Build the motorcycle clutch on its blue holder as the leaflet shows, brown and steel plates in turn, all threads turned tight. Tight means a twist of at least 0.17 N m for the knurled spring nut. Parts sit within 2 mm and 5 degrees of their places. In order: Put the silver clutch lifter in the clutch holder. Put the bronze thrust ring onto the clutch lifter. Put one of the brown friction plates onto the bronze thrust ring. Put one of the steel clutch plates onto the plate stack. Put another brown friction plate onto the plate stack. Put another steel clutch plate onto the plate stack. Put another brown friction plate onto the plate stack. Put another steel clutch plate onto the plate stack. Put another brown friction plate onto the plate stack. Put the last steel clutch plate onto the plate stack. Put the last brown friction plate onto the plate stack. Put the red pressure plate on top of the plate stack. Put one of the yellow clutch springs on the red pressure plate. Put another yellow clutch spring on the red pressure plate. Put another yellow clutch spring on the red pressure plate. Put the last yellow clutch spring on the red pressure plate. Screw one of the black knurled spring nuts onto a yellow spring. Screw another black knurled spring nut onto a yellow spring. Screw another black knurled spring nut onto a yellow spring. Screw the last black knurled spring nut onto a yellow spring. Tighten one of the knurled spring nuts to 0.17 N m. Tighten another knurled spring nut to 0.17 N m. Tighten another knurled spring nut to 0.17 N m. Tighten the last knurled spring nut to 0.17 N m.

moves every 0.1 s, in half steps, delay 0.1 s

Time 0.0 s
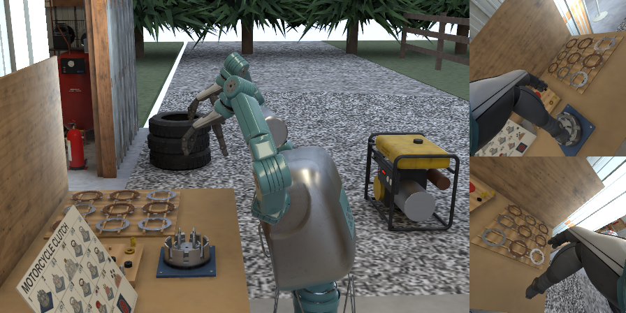C516 R473610735500600500403500523096t515488623i521606624m504606625e512600790 L476617658500600500597500477096t515512623i521394624m504394625e522618604

hold
R502496500 L502496500
R504486499e504488499 L502486498e506486499
R504472499e509474498 L504474499e513472499
R507460497500500502500e511464496 L506462499500500502500e515458497
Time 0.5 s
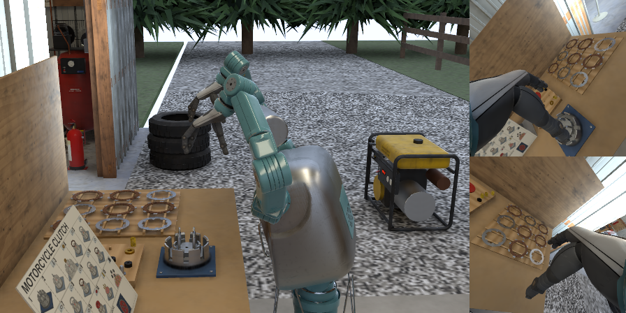C516 R473608735500600500403500523096t515488623i521606624m504606625e512599789 L477615658500600500597500477096t515512623i521394624m504394625e523617604

R504454499e512460492 L504454499e516450500
R502446500e513458489 L502444500e518444504
R500450500e513460489 L500450500e516446504
R500456500e510462492 L500456500e514452501
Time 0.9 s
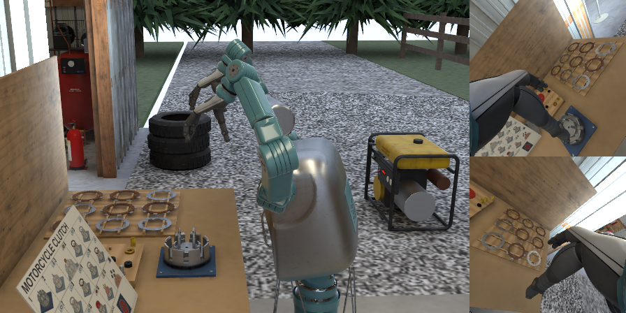C516 R474597735499600500403499523096t515488623i521606624m504606625e515591788 L478604658499600500597501477096t515512623i521394624m504394625e526606604

R498460500e510462494 L500460500e515454499
R500458500e510460494 L500458500e515452499
R500456500e512460494 L500456500e513452499
R500456500e512460494 L500456500e512452501
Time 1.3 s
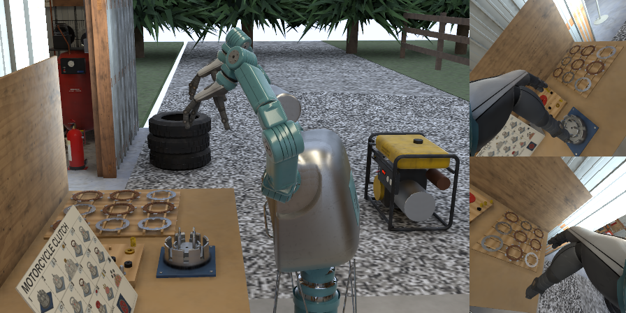C516 R474588735499600500403500523096t515488623i521606624m504606625e517582786 L478595658499600500597501477096t515512623i521394624m504394625e529596605

R498462500e509462496 L498460500e513454499
R498462502e509462496 L498462500e513454499
R498460502e509462496 L498462500e511454498
R498458500e510460494 L498460502e510452500
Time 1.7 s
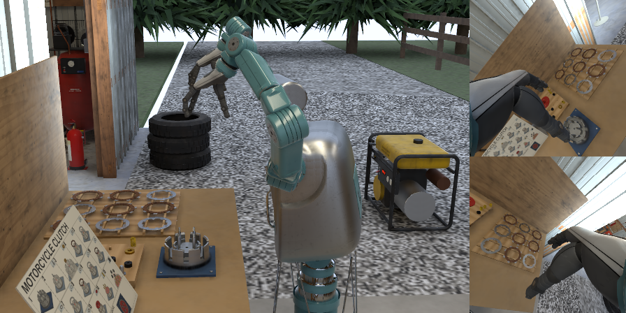C516 R474579735499600500403500523096t515488623i521606624m504606625e520574785 L477586658499600500597501477096t515512623i521394624m504394625e532585605

R498458500e510460494 L498456502e510450502
R498458502e510460494 L498458502e510452502
R498462502e507462495 L498462500e508454500
R498468502e504464499 L498466500e509456498
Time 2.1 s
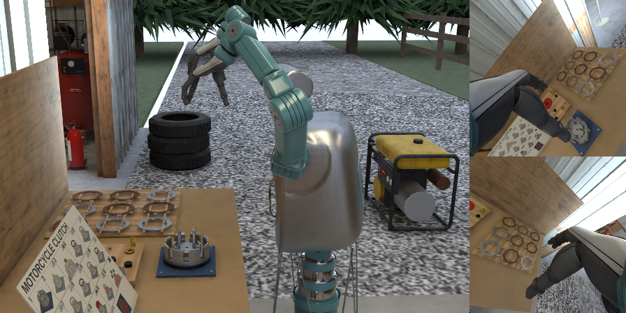C516 R474570735499600500403500523096t515488623i521606624m504606625e522566784 L477578658499600500597501477096t515512623i521394624m504394625e534575605

R496476499e502468502 L496474501e507460495
R496486501500500498500e500480502 L496486501500500498500e503476497
R496496501
L498502500
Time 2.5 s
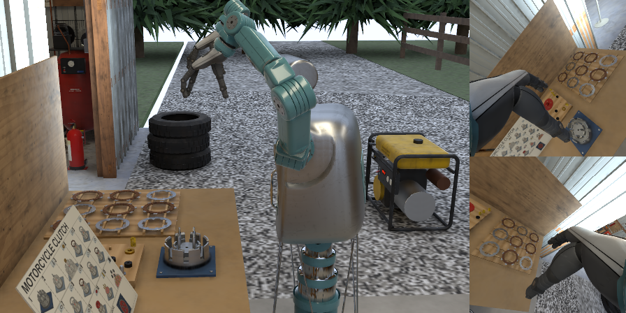C516 R473566735500600500403500523096t515488623i521606624m504606625e522559784 L477573658500600500597500477096t515512623i521394624m504394625e535567605

hold
hold
L502496500
hold
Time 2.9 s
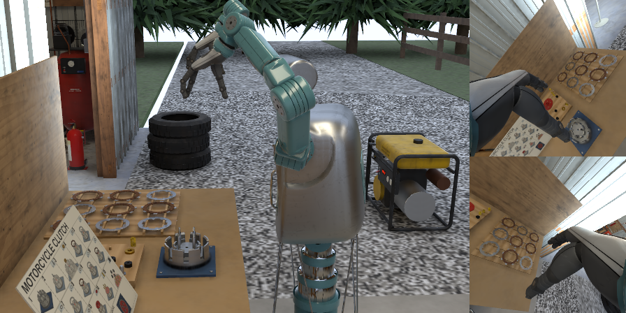C516 R473566735500600500403500523096t515488623i521606624m504606625e522559784 L476573658500600500597500477096t515512623i521394624m504394625e535567605

R499502496496498501500
R498504491492498500500 L500500500
R497506485486496499500
R497508477479494495500e497506514
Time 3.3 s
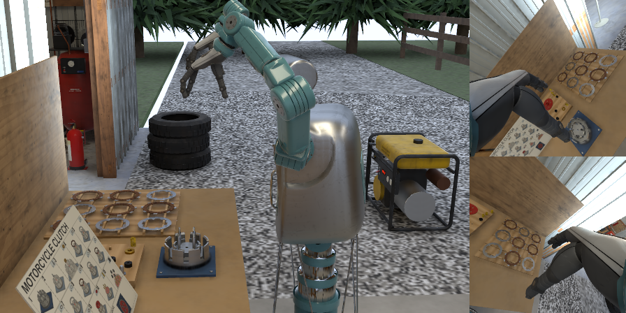C516 R473567734500600496402501522096t515488623i521606624m504606625e522560785 L476573658500600500597500477096t515512623i521394624m504394625e535567605

R497510469471492493500e498506518
R498508463464492494500e495510523
R502508455457492490500e490514526
R507504450450494485500e489516530
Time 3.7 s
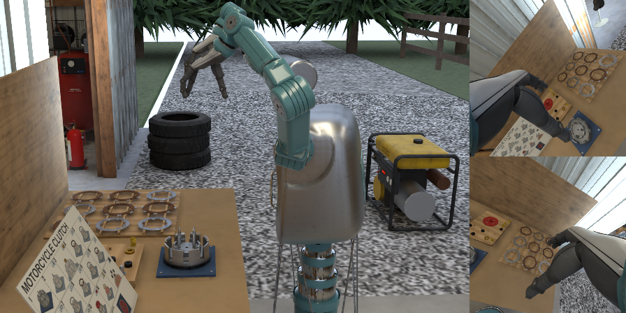C516 R472569726505596474402510515096t515488623i521606624m504606625e520561788 L476573658500600500597500477096t515512623i521394624m504394625e535567605

R512498447443494481500e488518534
R518488447436496475500e489522539
R522476449431498468500e489526541
R525462454425500461500e488528542
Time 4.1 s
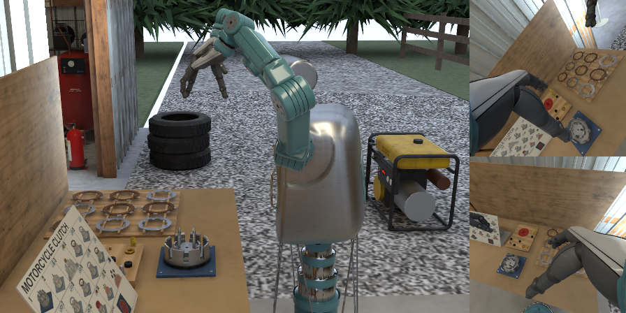C516 R476567713521575437404529503096t515488623i521606624m504606625e518565795 L476573658500600500597500477096t515512623i521394624m504394625e535567605

R525448463420502453500e489532547
R522436476416504444500e491536549
R514422493414506434500e493538550
R501414513412508425500e495540550
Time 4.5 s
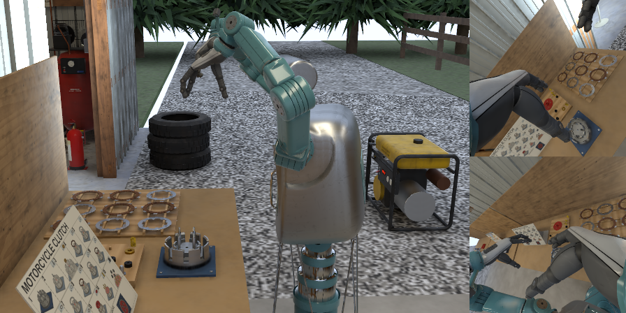C516 R481553705536517408421557479096t515488623i521606624m504606625e516572804 L476573658500600500597500477096t515512623i521394624m504394625e535567605

R484410535412510417500e495544550
R462414559412510408500e499546551
R441426581411510402500e503544550
R420448599413510396500e505550550
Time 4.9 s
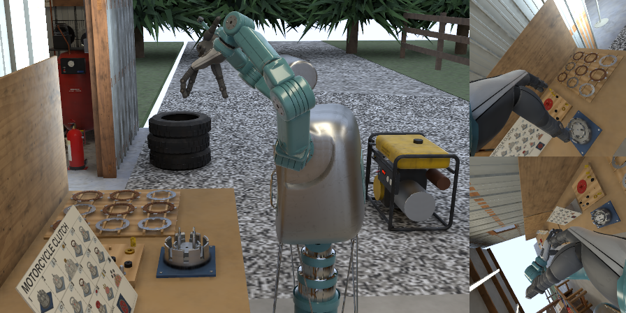C516 R476531714514441421460570440096t515488623i521606624m504606625e515580815 L476573658500600500597500477096t515512623i521394624m504394625e535567605

R404476616411510392500e507552549
R391510627412510390500e514550548
R386550634412512388500
R388588635415514387500
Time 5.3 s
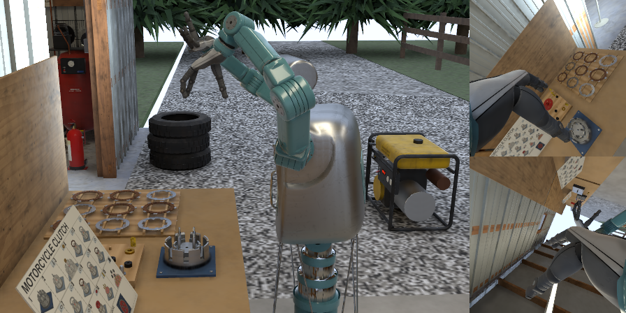C516 R452528741449419472499534406096t515488623i521606624m504606625e518591825 L476573658500600500597500477096t515512623i521394624m504394625e535567605

R401620631414516389500
R418642629416520391500e521546535
R441650626419526396500e522544531
R467644618426528401500e526530528
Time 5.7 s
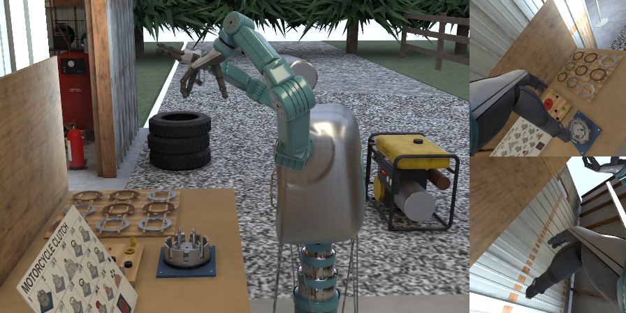C516 R431557771403481516489473404096t515488623i521606624m504606625e522601834 L476573658500600500597500477096t515512623i521394624m504394625e535567605

R493624605434528411500e524518522
R515604587440524419500e519516517
R531592571447520425500e515516514
R548582558451516427500e519512515
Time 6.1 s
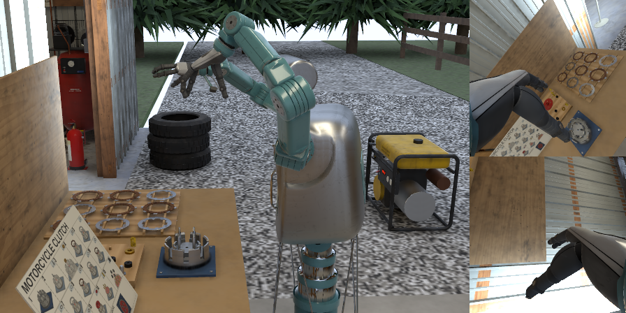C516 R431585792418551526448453429096t515488623i521606624m504606625e527606839 L476573658500600500597500477096t515512623i521394624m504394625e535567605

R564572553456516431500e521512515
R576560552461516436500e525510516
R580548555468520444500e527508516
R577534558476524452500e531508517
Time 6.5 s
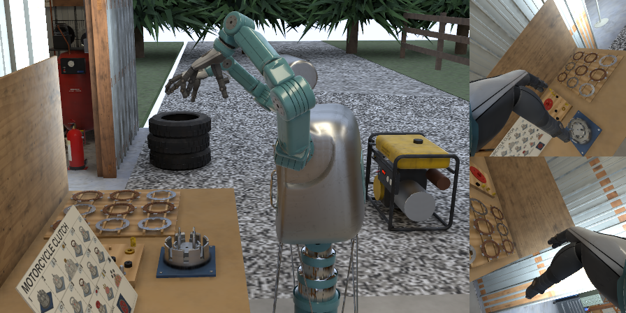C516 R446601803455589511420466450096t515488623i521606624m504606625e532609843 L476573658500600500597500477096t515512623i521394624m504394625e535567605

R573526557483526459500e528506514
R568520554485526466500e524504512
R563516549488524471500e526504512
R556512543491522475500e521504509
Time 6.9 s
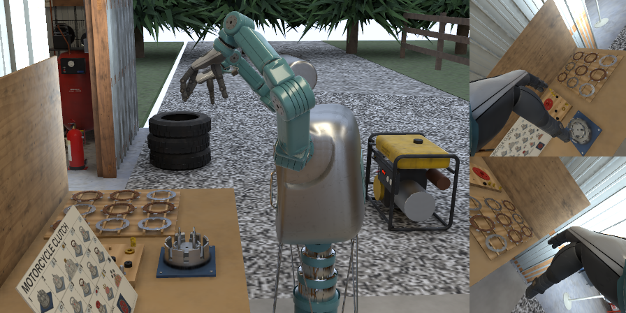C516 R463607815483599504406485470096t515488623i521606624m504606625e539611846 L476573658500600500597500477096t515512623i521394624m504394625e535567605

R547508535494520480500e515500505
R537506527498516483500e513500505
R529506519499512487500e511502505
R519504515498508491500e507504504
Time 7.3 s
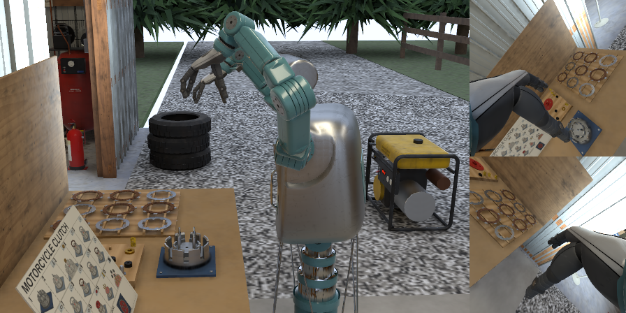C516 R473609821497600501401497483096t515488623i521606624m504606625e543612848 L476573658500600500597500477096t515512623i521394624m504394625e535567605

hold
R504500501
hold
R500500500
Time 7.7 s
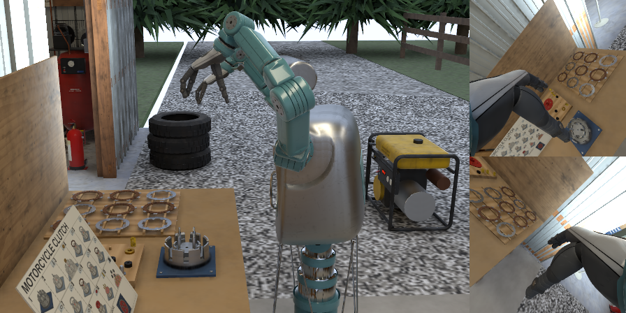C516 R475609823500600500401500486096t515488623i521606624m504606625e544612848 L476573658500600500597500477096t515512623i521394624m504394625e535567605

hold
hold
Ri499500500m500487500
Ri496500500m500461491
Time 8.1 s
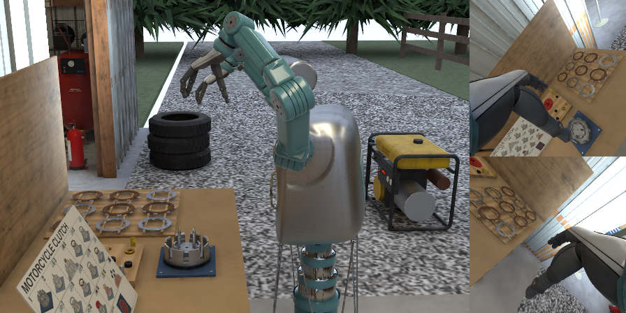C516 R475609823500600500401500486096t515488623i521606624m504606625e544612848 L476573658500600500597500477096t515512623i521394624m504394625e535567605

Ri495500500m501444468
Ri495500500m502454454
Rm502477460
hold
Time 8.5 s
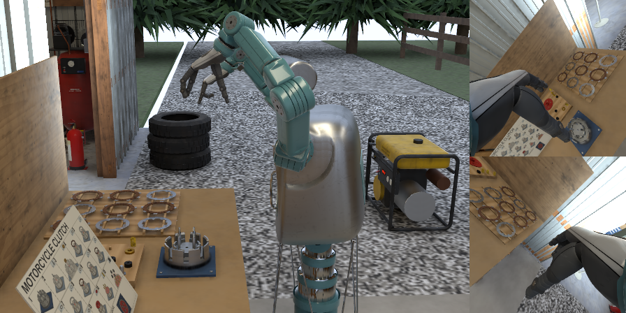C516 R475609823500600500401500486073t515488623i516605624m505546588e544612848 L476573658500600500597500477096t515512623i521394624m504394625e535567605

Ri500501500
hold
Rm500500499
Rt500504501i500496501
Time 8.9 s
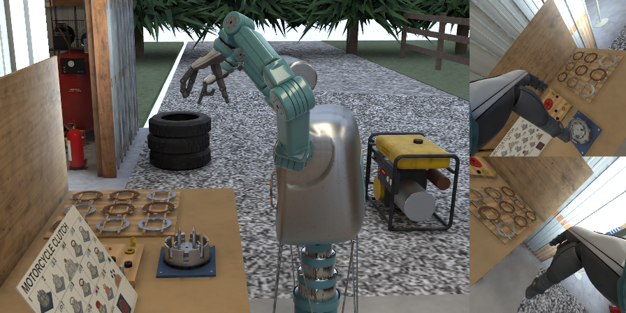C516 R475609823500600500401500486072t515488623i515605624m506544575e544612848 L476573658500600500597500477096t515512623i521394624m504394625e535567605

Rt500510501i500491501
Rt500511501i500487501
Rt500513500i500490500
Rt500512500i500490500
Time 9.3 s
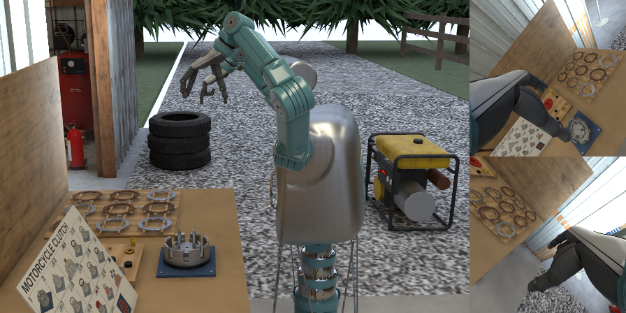C516 R475609823500600500401500486055t515498624i515593626m506544574e544612848 L476573658500600500597500477096t515512623i521394624m504394625e535567605

Rt500513500i500489500
Rt500513500i500489500
Rt500512500i500490500
Rt500510500i500488500
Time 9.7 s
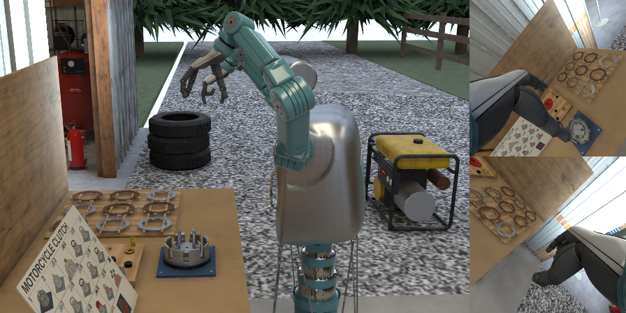C516 R475609823500600500401500486033t515514624i515580626m506544574e544612848 L476573658500600500597500477096t515512623i521394624m504394625e535567605

Rt500509500i500488500
Rt500509500i500494500
Rt500508500i500494500
Rt500504499i500491498m500500499
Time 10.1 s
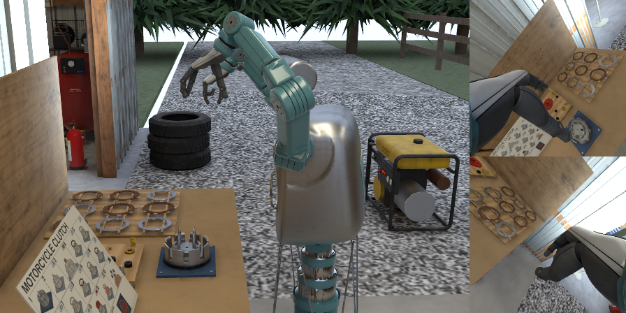C516 R475609823500600500401500486016t515525624i515569626m506544574e544612848 L476573658500600500597500477096t515512623i521394624m504394625e535567605

Rt500499500i500497500m499500500
Rt500502499i500497499m500500501
Rt501512497i502489497m500500498
Rt500502500i500501500m501500500
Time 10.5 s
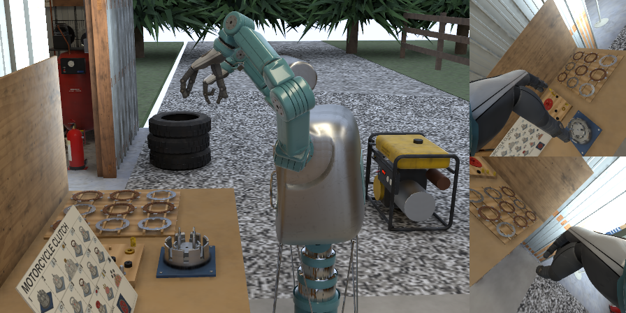C516 R475609823500600500401500486010t515528624i516563625m506543574e544612848 L476573658500600500597500477096t515512623i521394624m504394625e535567605

Rt500504499i500496499m500500499
Rt499495502i498507502m500500501
Ri499505501
hold
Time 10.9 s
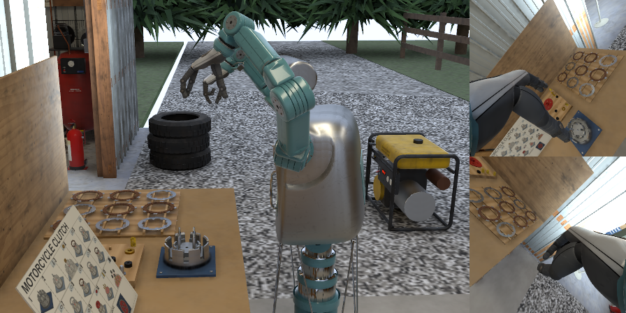C516 R475609823500600500401500486006t515531624i515561625m506544574e544612848 L476573658500600500597500477096t515512623i521394624m504394625e535567605

B501501502
B503504510
B506509524
B509514538
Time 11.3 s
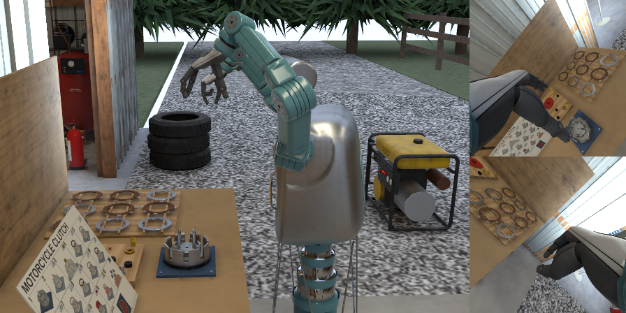C516 R472609820500600500401500484010t515529625i515565625m506544574e542612847 L477573656500600500598500479096t515512623i521394624m504394625e535567604

B511519550
B514523560
B515525567
B516527571
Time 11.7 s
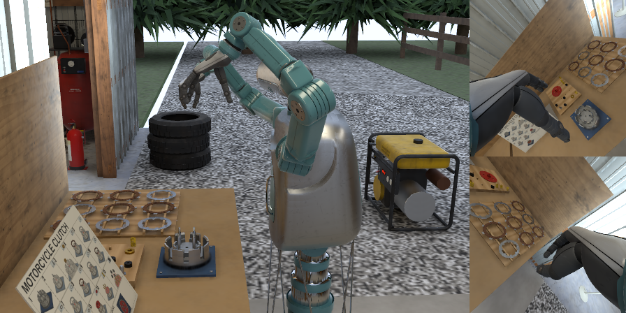C516 R449609795500600500405500468010t515529625i515565625m506544574e517612835 L480573634500600500600500495096t515512623i521394624m504394625e545567593

B517528573
B517528573
B515526569
B514523562
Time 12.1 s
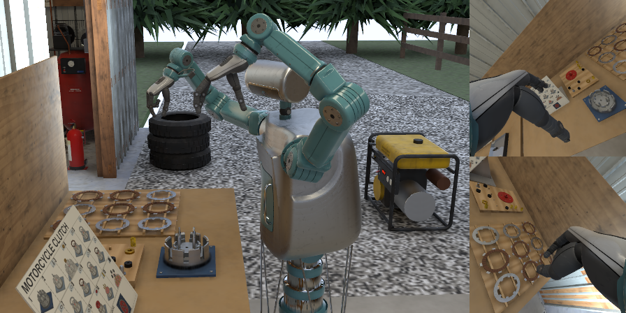C516 R425609755500600500415500448010t515529625i515565625m506544574e482612809 L491573604500600500599500517096t515512623i521394624m504394625e563568580

B512519552
B509515541
B506511528
B504505514
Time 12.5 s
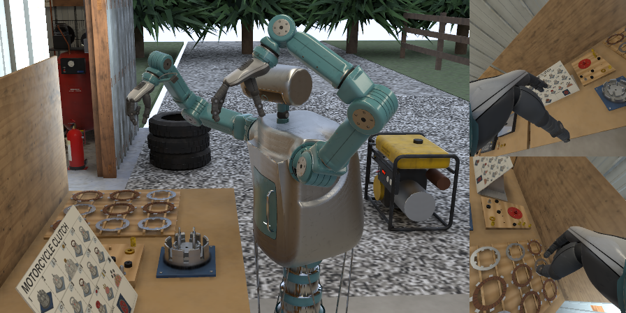C516 R414609725500600500423500436010t515529625i515565625m506544574e461612785 L501573586500600500595500532096t515512623i521394624m504394625e578568572

hold
hold
hold
hold
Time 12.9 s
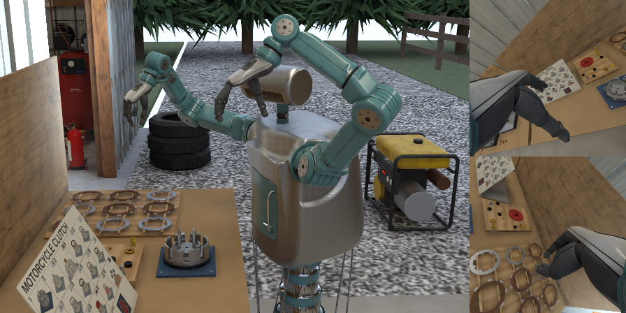C516 R413609723500600500424500435010t515529625i515565625m506544574e458612782 L502573586500600500594500533096t515512623i521394624m504394625e580568571

hold
hold
hold
hold
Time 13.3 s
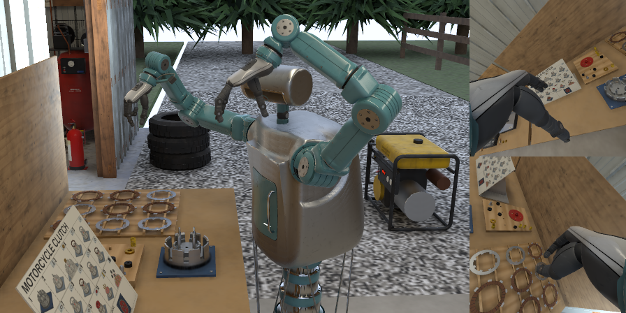C516 R413609723500600500424500435010t515529625i515565625m506544574e458612782 L503573585500600500594500533096t515512623i521394624m504394625e580567572

R500502494
R501514470500498500500
R503530443500494500500
R503540418500492500500
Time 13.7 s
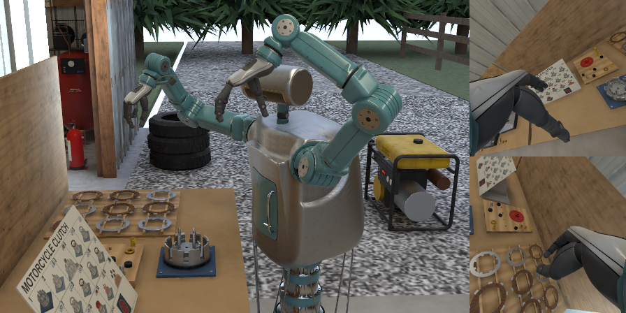C516 R414611719500600500425500434010t515529625i515565625m506544574e457612781 L503573585500600500594500533096t515512623i521394624m504394625e580567572

R504546405500492500500
R504550400500492500500
R504550400500492500500
R504550400500490500500
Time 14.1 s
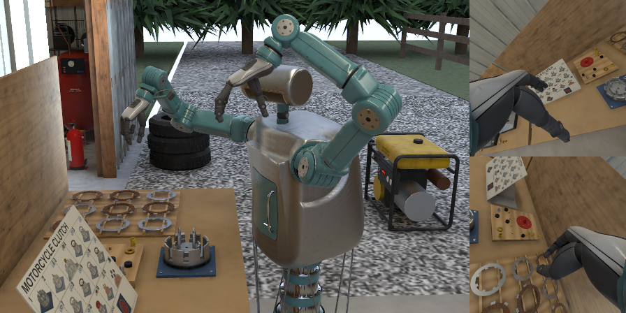C516 R414621699500600501429500430010t515529625i515565625m506544574e451616772 L503573585500600500594500533096t515512623i521394624m504394625e580567572

R504550402499490501500
R504550402499492501500e477516441
R504550402499492499500e479514436
R503550401500492500500
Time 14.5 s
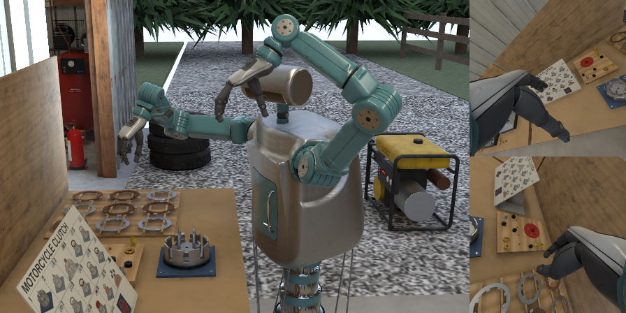C516 R415631678500600501434500425010t515529625i515565625m506544574e445620759 L503573585500600500594500533096t515512623i521394624m504394625e580567572

R503554401499492501500
R504552402499490501500
R506552404499490501500
R504554402499492501500
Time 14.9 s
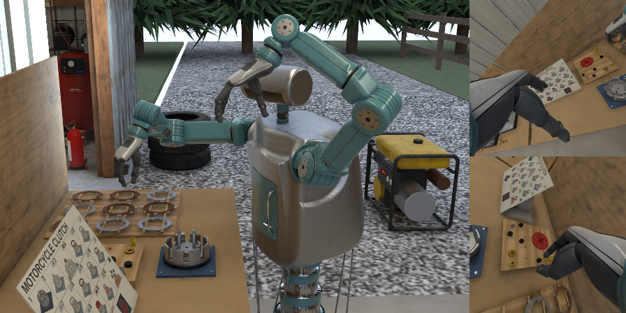C516 R416642657500600501439501421010t515529625i515565625m506544574e442624744 L503573585500600500594500533096t515512623i521394624m504394625e580568572

R504556402500492500500
R503554404500492500500
R504556405499492501500
R504556405499492501500e516514422
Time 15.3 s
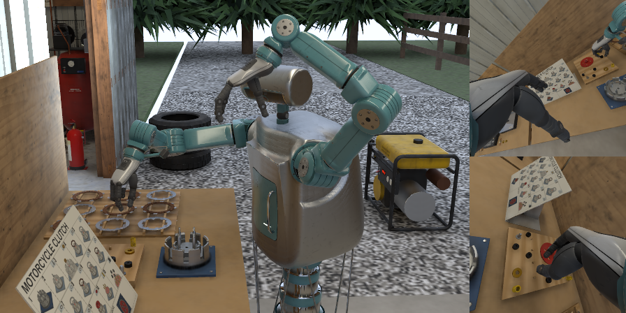C516 R417654636500600501444501417010t515529625i515565625m506544574e442628726 L503573585500600500594500533096t515512623i521394624m504394625e580568572

R504556402497492500500e521510419
R503554404499490501500
R504554405499490501500e534502412
R504550417499492501500e535488419
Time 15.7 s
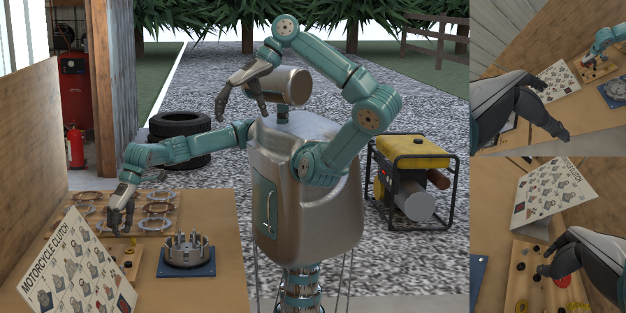C516 R418666616500600501450501414010t515529625i515565625m506544574e447631708 L503573585500600500594500533096t515512623i521394624m504394625e580567572

R502540431499496501500e537482429
R497520460499498501500e524486456
R497506486
hold
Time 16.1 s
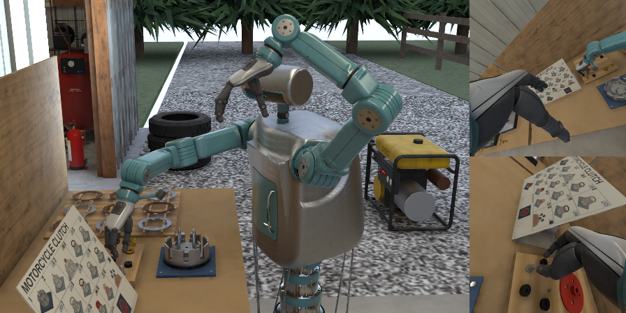C516 R419673604500600501452500412010t515529625i515565625m506544574e454628694 L503573585500600500594500533096t515512623i521394624m504394625e580567572

hold
hold
hold
R501522501
R503544503e497512506
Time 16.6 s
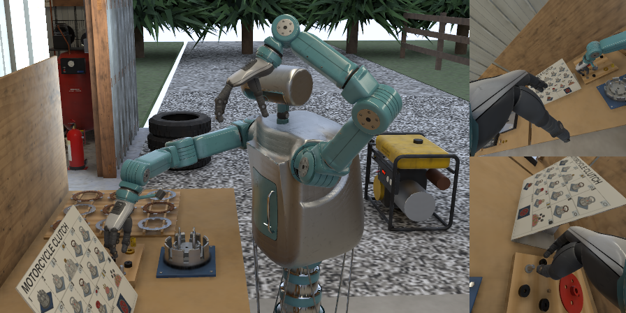C516 R419673604500600500452500412010t515529625i515565625m506544574e454628693 L503573585500600500594500533096t515512623i521394624m504394625e580567572

R503550503e499512504
R500542503
R501532501
R500522500
